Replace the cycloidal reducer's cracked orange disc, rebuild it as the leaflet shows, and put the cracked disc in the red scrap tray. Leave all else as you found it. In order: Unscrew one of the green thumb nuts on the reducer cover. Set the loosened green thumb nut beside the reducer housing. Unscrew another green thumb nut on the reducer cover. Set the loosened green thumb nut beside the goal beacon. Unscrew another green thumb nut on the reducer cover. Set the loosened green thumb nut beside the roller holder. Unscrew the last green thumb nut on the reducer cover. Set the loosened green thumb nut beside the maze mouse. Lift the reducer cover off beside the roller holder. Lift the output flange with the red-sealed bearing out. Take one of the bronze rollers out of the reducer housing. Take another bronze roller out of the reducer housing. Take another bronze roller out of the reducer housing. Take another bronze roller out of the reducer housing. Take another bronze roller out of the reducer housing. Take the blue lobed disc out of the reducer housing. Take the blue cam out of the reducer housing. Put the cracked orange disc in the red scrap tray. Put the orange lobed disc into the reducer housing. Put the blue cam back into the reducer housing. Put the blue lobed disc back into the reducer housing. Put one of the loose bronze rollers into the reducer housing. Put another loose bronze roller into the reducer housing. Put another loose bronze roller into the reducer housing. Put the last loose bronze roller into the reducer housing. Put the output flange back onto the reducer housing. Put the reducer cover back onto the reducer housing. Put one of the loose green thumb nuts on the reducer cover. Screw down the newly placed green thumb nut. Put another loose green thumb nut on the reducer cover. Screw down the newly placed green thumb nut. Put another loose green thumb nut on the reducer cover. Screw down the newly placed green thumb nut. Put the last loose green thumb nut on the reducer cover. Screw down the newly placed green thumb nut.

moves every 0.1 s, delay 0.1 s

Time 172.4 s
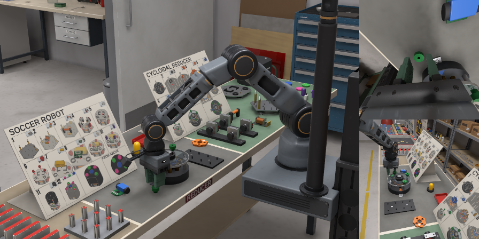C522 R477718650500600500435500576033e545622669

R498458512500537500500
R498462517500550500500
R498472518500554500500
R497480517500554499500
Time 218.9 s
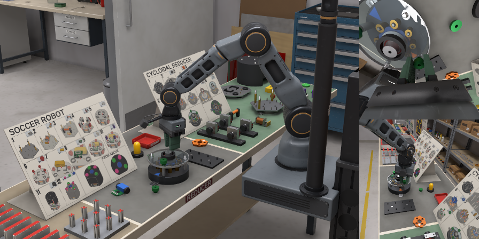C522 R491707694500600500442500582022e560609688

R500500500499442500500
R500500500500442500500
R500499500500441500500
R499499500499441500500
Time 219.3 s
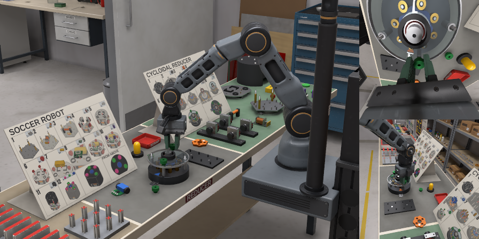C522 R491707694500600500400500506022e560609688

R499499500499441500500
R499499500500441500500
R499500500500441500500
R499500500500445500510
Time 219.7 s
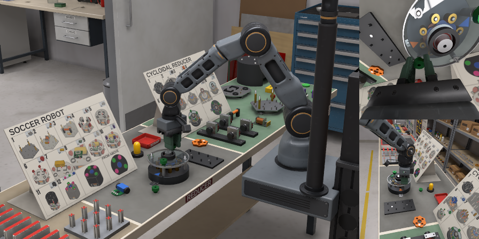C522 R491707694500600500433500426022e560609688

R499500500500466500508
R499500500500487500500
hold
R500500500500505500500
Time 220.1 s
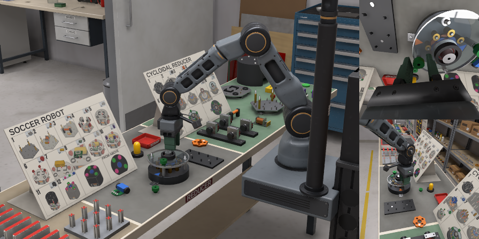C522 R490707694500600500469500405032e560609688

R500500500500526500500
R500500500500547500500
R501500501500556500500
R501499501500559500500
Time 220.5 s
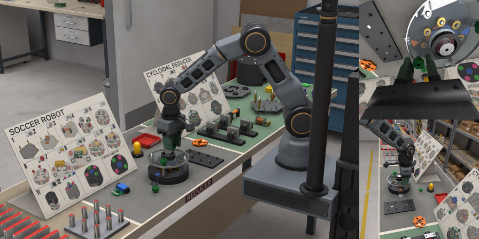C522 R490707694500600500429500430030e560609688

R500500500500559500500
R500500500501559500500
R500500500501559499500
R500500500500558500500
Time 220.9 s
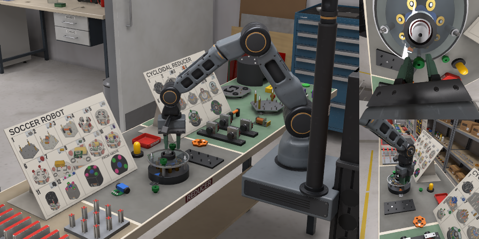C522 R490707694500600500401500512030e560609688

R500500500500559500500
R500500500500559500500
R500500500501560500500
R500500500501559500500
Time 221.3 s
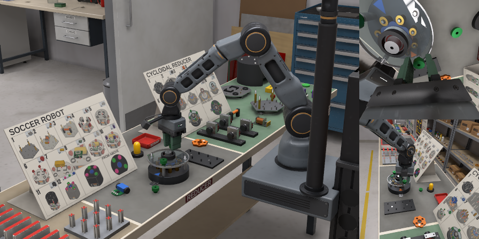C522 R490707694500600500447500585030e560609688

R500500500500559500500
R500500500500558500500
R500500500500559500500
R500500500500559500500
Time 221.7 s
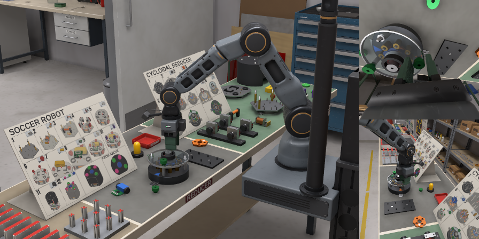C522 R490707694500600500533500594030e560609688

R500500500500559500500
R500500500501559500500
R500500500501559500500
R500500500500559500500
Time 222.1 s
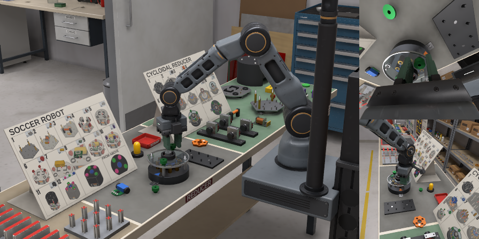C522 R490707694500600500594500533030e560609688

R500500500500559500500
R500499500500559500500
R500499500500559500500
R500500500501555500488
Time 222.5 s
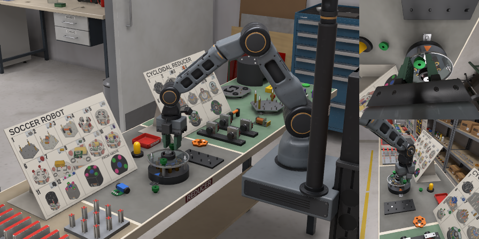C522 R490707694500600500585500448030e560609688

R500500500501534500500
R500500500500511500500
hold
R500500501500500500500
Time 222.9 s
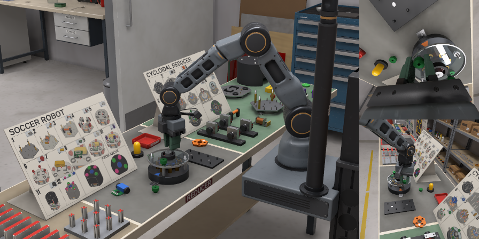C522 R490707694500600500556500417024e560609688

hold
R500500501500496500500
R500500501500475500500
R500500501500453500500
R500500501499443500500
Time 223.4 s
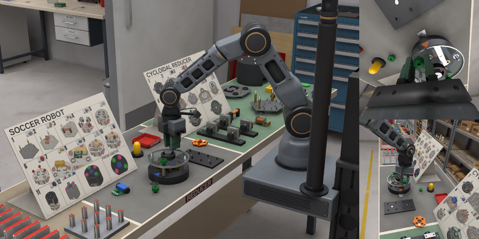C522 R490707694500600500568500427023e560609688

R500500501499440500500
R500500501500440500500
R500500501500440500500
R499500500500441500500
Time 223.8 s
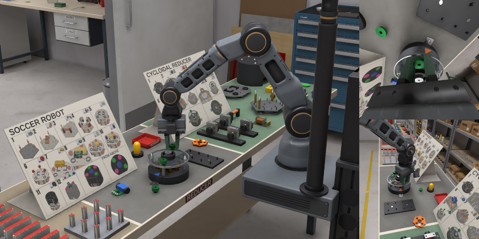C522 R491707694500600500600500507023e560609688

R499500500499441500500
R499500500499441500500
R499500500499441500500
R499500500499441500500
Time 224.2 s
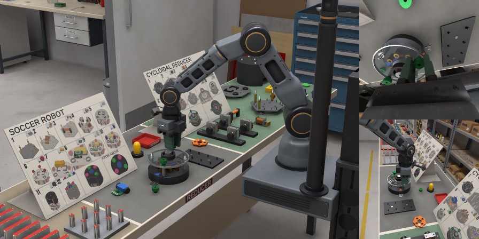C522 R491707694500600500557500582023e560609688

R499500500499441500500
R499500500499441501500
R499500500499441501500
R499500500499441500500
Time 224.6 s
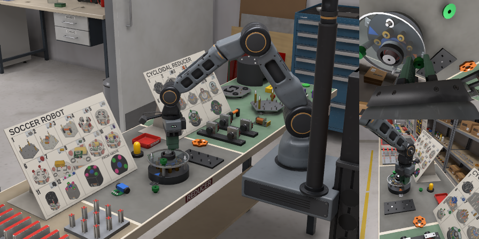C522 R491707694500600500473500596023e560609688

R499500500500441500500
R499500500499441500500
R499500500499441500500
R499500500499441500500
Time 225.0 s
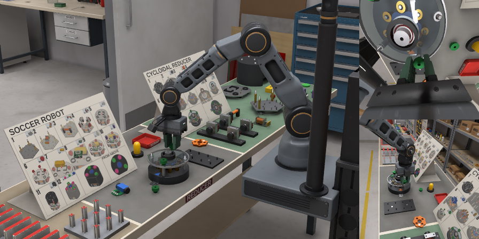C522 R491707694500600500408500539023e560609688

R499500500500441500500
R499500500499442500500
R499500500499441500500
R499500500499441501500
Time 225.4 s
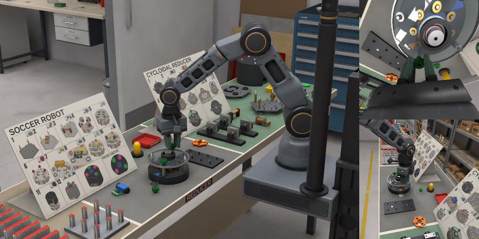C522 R491707694501600500412500453023e560609688

R499500500499444501510
R500500500500465500507
R500500500500488500500
R500500500
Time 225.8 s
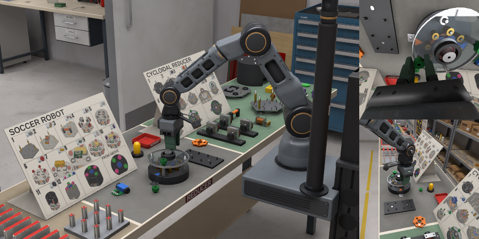C522 R490707694500600501467501406029e560609688

hold
hold
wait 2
R500500500500525500500
R500500500500550500500
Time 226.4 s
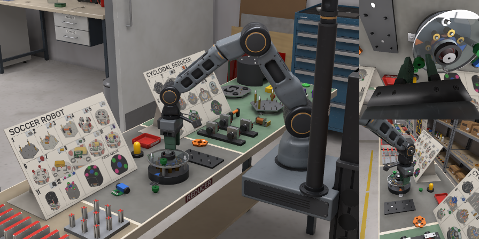C522 R490707694500600500469500405030e560609688

R500500500500558500500
R500500500501559500500
R500500500501560500500
R500500500501559500500
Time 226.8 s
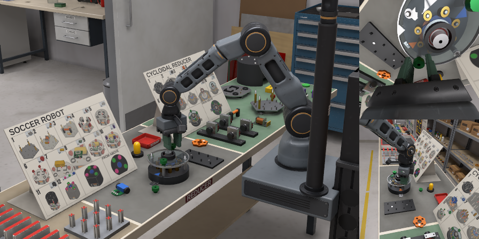C522 R490707694500600500410500457030e560609688

R500500500500559500500
R500500500500559500500
R500500500501559500500
R500500500501559500500
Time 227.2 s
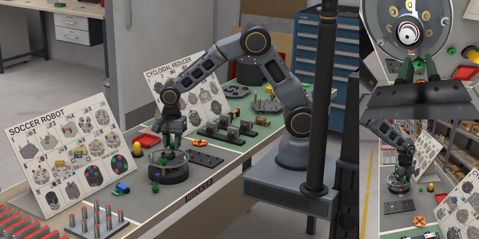C522 R490707694500600500410500544030e560609688

R500500500500559500500
R500500500500558500500
R500500500500560500500
R500500500500560500500
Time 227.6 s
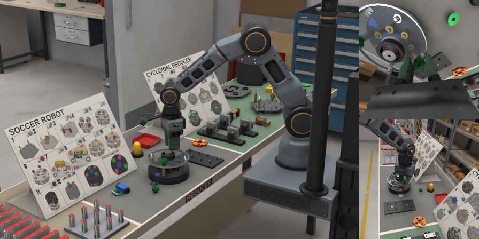C522 R490707694500600500477500597030e560609688

R500500500501558500500
R500500500501559500500
R500500500500560500500
R500500501500559500500
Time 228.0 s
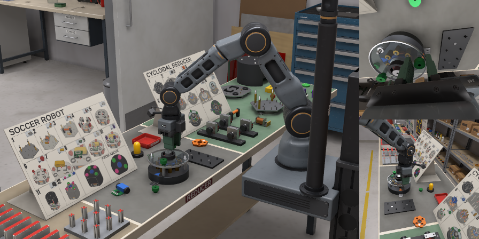C522 R490707694500600500562500578030e560609688

R500500500500559500500
R500500500500559500500
R500499500501559500500
R500499500501559500500
